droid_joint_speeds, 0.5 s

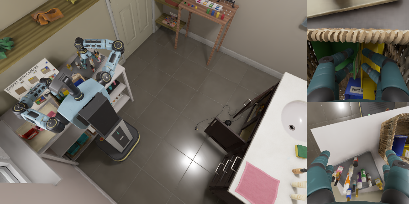R joints 142 78 -126 120 -71 100 141, 372 -327 1032, -6 1 -100, 20 98 0, 112, tips 19 -66 131, 19 66 131, -19 66 131, -19 -66 131. L joints 95 20 -108 87 -77 78 53, 454 49 866, -14 2 -99, 97 -19 -14, 16, tips 19 16 131, 19 -16 131, -19 -16 131, -19 16 131. Torso joints 663. Base. Camera -699 122 2210, 28 -34 -90, -81 -59 -3

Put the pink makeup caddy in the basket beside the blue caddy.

[0.00, -0.01, 0.00, 0.00, 0.00, 0.00, 0.00, 0.00, 0.000, 0.000, 0.000, 0.000, 0.000, 0.000, 0.000, 0.000, 0.000, 0.000, 0.000, 0.000, 0.34, 0.30, 0.10, 0.21, 0.24, 0.27, 0.00, 0.85, 0.000, 0.000, 0.000, 0.000, 0.000, 0.000, 0.000, 0.000, 0.000, 0.000, 0.000, 0.000, -0.001, 0.000, 0.000, 0.000]
